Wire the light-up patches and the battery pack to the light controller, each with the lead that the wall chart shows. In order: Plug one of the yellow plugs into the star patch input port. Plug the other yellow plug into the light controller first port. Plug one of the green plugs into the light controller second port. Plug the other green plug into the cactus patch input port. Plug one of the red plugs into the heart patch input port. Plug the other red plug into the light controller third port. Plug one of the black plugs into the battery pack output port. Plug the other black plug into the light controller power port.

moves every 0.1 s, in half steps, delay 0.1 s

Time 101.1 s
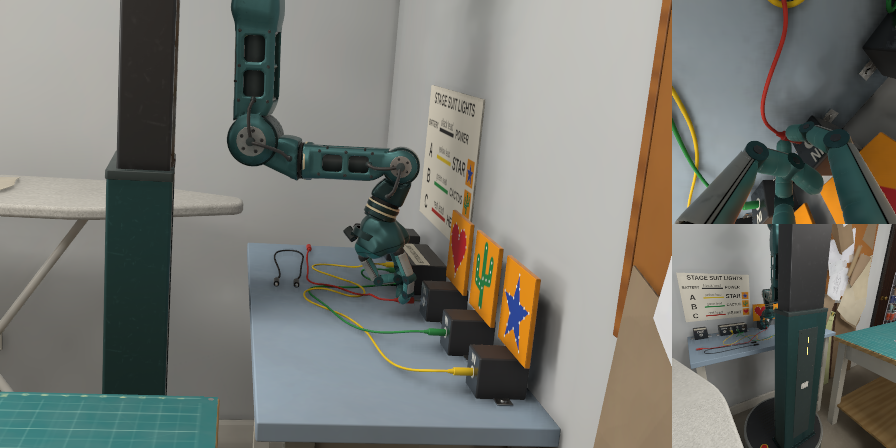C512 R536610636535593505593464511019t500529604i510506649m489506650e467543643

hold
hold
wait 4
R502500500
R504500501
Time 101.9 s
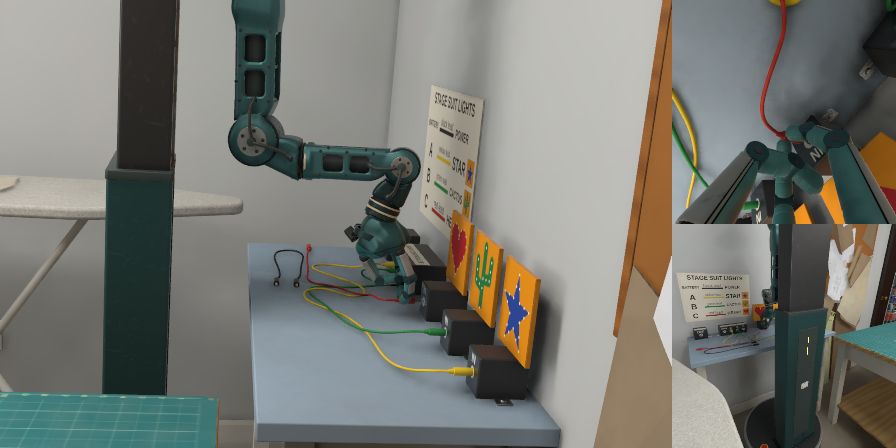C512 R537610636535593504593464511019t500529604i510506649m489506650e467543643

R508500499
R512500500
R514500503
R514500503
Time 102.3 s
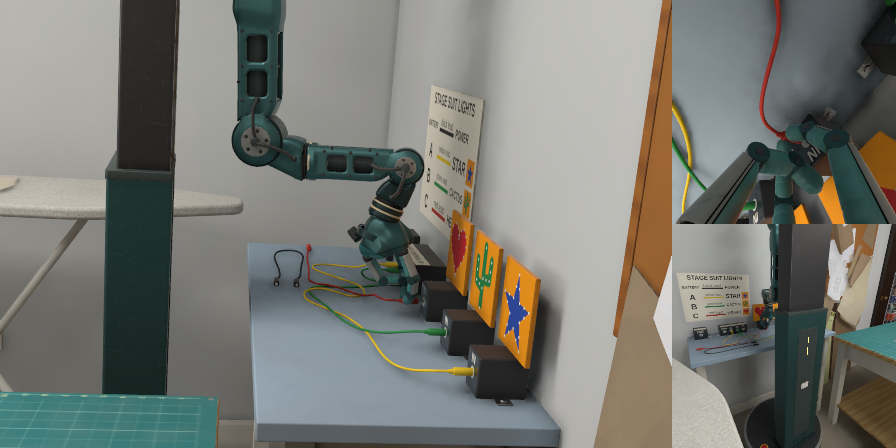C512 R538610636535594504593465511019t500529604i510506649m489506650e469543642

R514500501
R514498501
R506500501
R502498500
